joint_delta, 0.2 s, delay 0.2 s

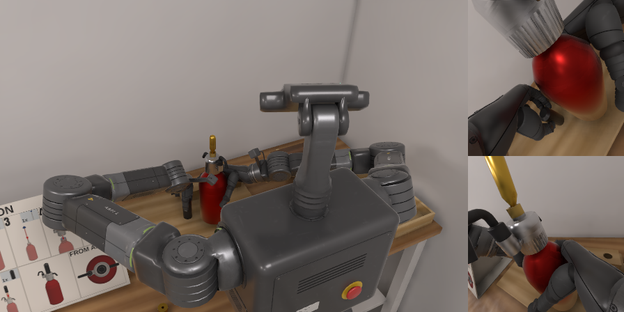R joints 59 45 -83 108 45 -21 90, 453 3 120, -12 82 -55, 99 14 -1, 96, tips 15 -16 121, 21 115 119, 4 105 125, -12 107 122, -28 103 103. L joints 89 34 -110 105 47 -49 66, 491 71 72, 0 0 -100, -91 42 0, 24, tips 15 -27 125, 24 -66 125, 6 -66 125, -10 -40 66, -21 -39 60. Torso joints 366. Base. Camera -443 359 1002, 71 -34 -61, -43 -90 1

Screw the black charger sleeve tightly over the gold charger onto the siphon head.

R499500501500499500500500t501503502i500500500m500493500r500492500l500500500 L500500500500500500500482t502475492i499512497m499512495r500500495l501500495 B500500500
